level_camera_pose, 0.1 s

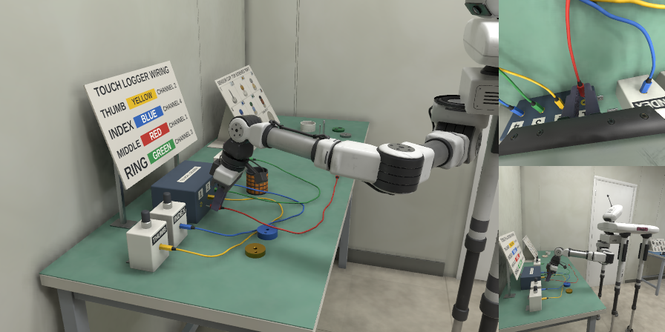R -87 509 1072, -34 93 11, -30 0 -95, 12. Base. Camera 563, 0 35 94, 100 1 0
R478627518466593511470500405012 B500500500

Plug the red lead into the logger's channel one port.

R477627519466593510470500405000
